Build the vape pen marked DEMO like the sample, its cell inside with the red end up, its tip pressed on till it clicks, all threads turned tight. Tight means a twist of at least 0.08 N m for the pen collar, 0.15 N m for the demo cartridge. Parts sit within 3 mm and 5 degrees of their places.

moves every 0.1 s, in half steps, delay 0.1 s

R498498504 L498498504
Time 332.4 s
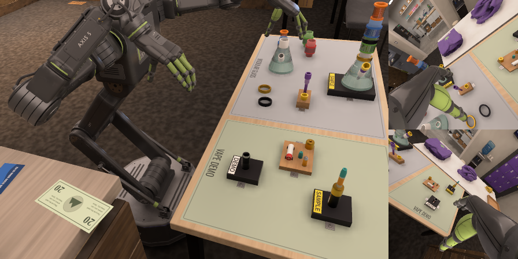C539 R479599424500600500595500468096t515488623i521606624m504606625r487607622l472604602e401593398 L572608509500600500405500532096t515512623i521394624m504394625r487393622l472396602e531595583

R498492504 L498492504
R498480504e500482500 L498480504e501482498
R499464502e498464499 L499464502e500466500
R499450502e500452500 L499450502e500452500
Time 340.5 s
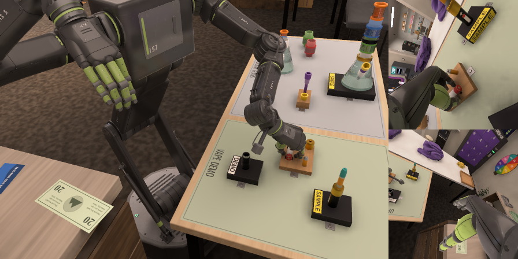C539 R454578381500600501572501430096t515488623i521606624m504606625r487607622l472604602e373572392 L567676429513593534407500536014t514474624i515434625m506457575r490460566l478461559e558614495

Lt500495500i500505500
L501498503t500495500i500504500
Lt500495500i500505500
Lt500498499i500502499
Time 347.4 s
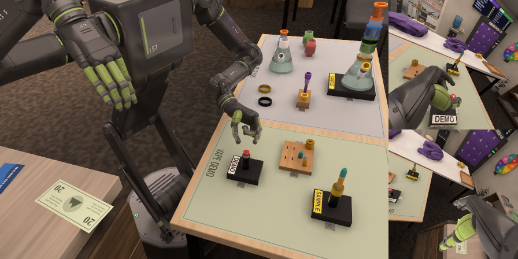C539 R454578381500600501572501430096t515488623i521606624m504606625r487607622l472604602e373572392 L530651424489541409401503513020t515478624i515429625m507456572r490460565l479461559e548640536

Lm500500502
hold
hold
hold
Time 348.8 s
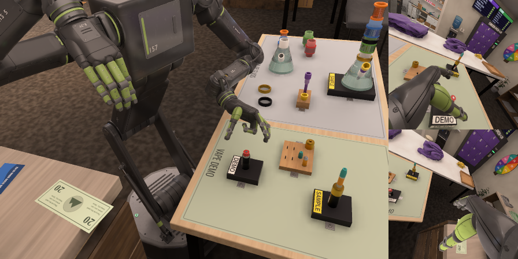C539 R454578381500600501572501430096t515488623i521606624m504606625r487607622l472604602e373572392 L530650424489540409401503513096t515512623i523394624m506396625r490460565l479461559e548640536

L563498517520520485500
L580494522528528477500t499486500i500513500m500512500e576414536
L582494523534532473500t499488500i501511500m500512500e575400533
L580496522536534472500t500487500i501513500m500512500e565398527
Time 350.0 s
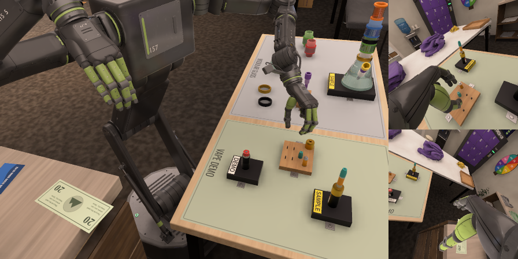C539 R455578381500600501572501430096t515488623i521606624m504606625r487607622l472604602e373572392 L572654436484595473441513579040t515481624i524427625m506426625r490460566l479461559e575592543

L559538515530530476500t500499500i500499500m501500500r500500501
L541546512523520484500t500501500m500499500
L523546508513512490500
L508528506t500501500
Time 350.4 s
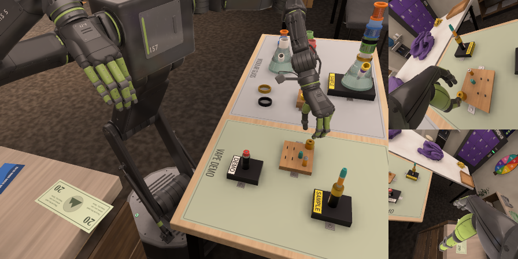C539 R455578381500600501572501430096t515488623i521606624m504606625r487607622l472604602e373572392 L585663440498600497460502592035t515478624i524428625m507428625r490460566l479461559e577585535

L500508504501502498500
hold
hold
hold
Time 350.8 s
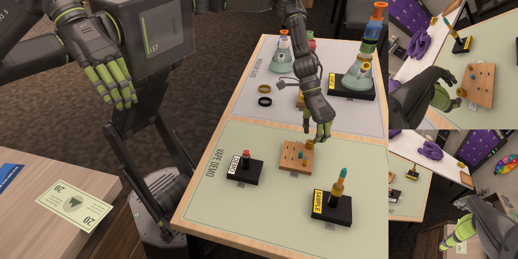C539 R455578381500600501572501430096t515488623i521606624m504606625r487607622l472604602e373572392 L586667441499600499463501593037t515479624i524427625m506427625r490460566l479461559e577586533

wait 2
L497500501
hold
L499498502
hold
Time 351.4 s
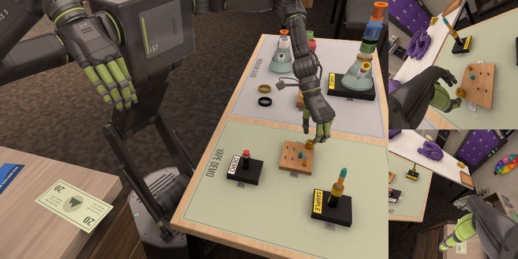C539 R455578381500600501572501430096t515488623i521606624m504606625r487607622l472604602e373572392 L586667440499600499463501593037t515479624i524427625m506427625r490460566l479461559e577586533

hold
L499518502
L502538501501500498500
L500540500
L500526500
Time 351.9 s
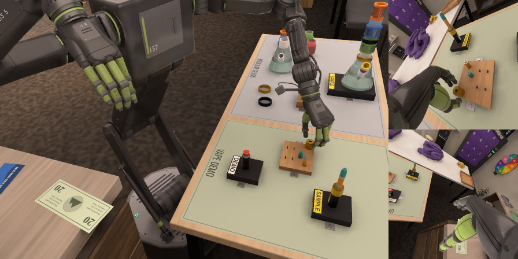C539 R455578381500600501572501430096t515488623i521606624m504606625r487607622l472604602e373572392 L586672440500600500463500593037t515479624i524427625m506427625r490460566l479461559e576589532

L501512503
L498502504
hold
hold
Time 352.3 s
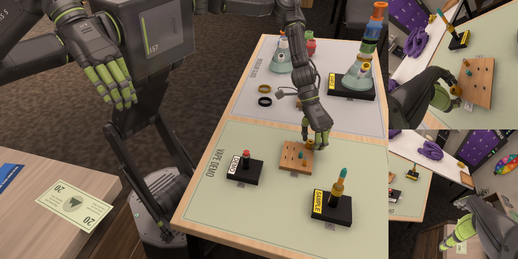C539 R455578381500600501572501430096t515488623i521606624m504606625r487607622l472604602e373572392 L586675440500600499463501593037t515479624i524427625m506427625r490460566l479461559e576591531

Lt500495500i500505500m500505500
hold
Li500505500m500505500
Lt500496500i500505500m500505500
Li500505500m500505500
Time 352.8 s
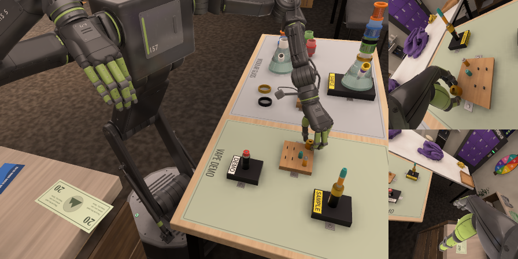C539 R455578381500600501572501430096t515488623i521606624m504606625r487607622l472604602e373572392 L586675440500600499463501593028t515475624i524432625m506432625r490460566l479461559e576591531

L499494502t500496500i500505500m500505500
L497476501t500501500i499500500m500505500
L494454499500496500500t500499500i500502500m500501500
L478434495500488500500t501492498i499505499m500502499r500500499e504472506
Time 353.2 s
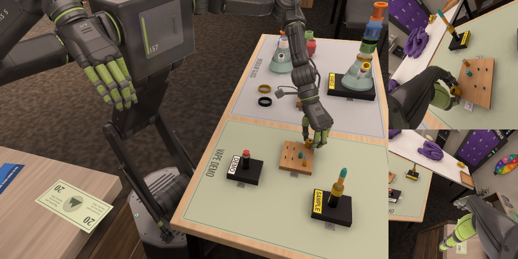C539 R455578381500600501572501430096t515488623i521606624m504606625r487607622l472604602e373572392 L586673440500600499463501593023t515474625i524435626m506437626r490460566l479461559e576590532

L459424488500480500500t501485496i499508498m500504498r500500497l501500497e503470497
L437428479500472500500t501485496
L421438471500466500500t501485496i499508497m500506497r500500497
L409452468500462500500t502484496i499509497m500507497r500500497l501500498
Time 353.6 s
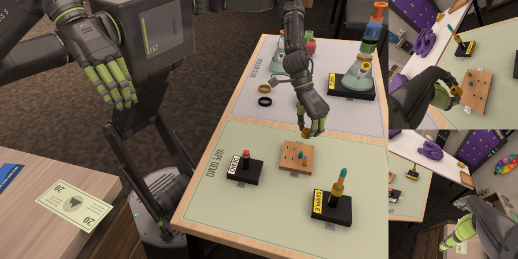C539 R455578382500600501572501430096t515488623i521606624m504606625r487607622l472604602e373572392 L578659437500600499450501587021t515472624i524436626m506437625r490460564l479461557e577585531

L404462466500460500500t502483495r500500497l501500498e489498416
L401474467500458500500r500500497l500500498e480502402
L401482467500458500500i498509497r500500497l500500498e469510392
L399492466502460501500e458514387
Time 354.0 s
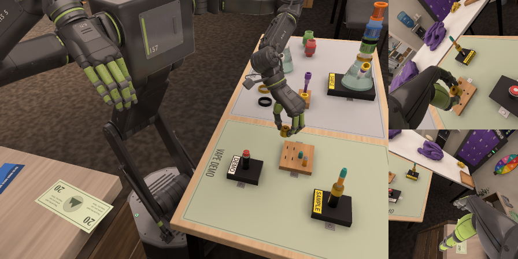C539 R454578381500600501572501430096t515488623i521606624m504606625r487607622l472604602e373572392 L558650430501600499427502568020t514472624i524436625m506438625r490460561l479461555e575585515

L403500468502464501500t503483495r500499497l500499498e448522391
L414506473500472500500e447522408
L428514479500478500500
L451520487500486500500
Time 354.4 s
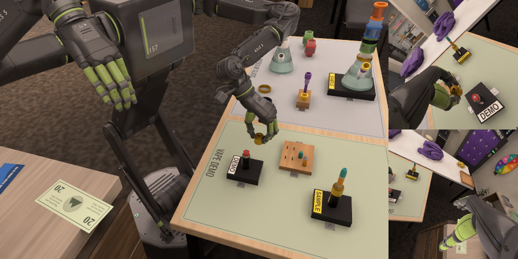C539 R454578381500600501572501430096t515488623i521606624m504606625r487607622l472604602e373572392 L537650422501600499411501546020t515472624i524436625m506438625r490459557l479460552e565589492

L469522491499492502500r499499499l500499499
L486516498
L497504501500498500500
Lr500498499l500499500
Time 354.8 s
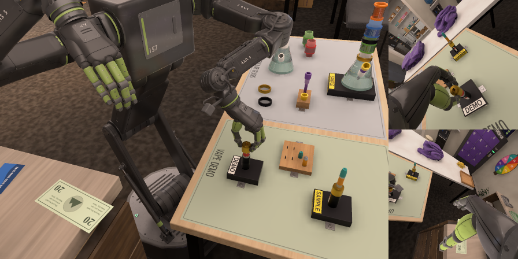C539 R454578381500600501572501430096t515488623i521606624m504606625r487607622l472604602e373571391 L529655419500600499408501539020t515472624i524436625m506438625r490459556l478459551e559594485

hold
hold
L498500504496500500500
L500504504494500499500
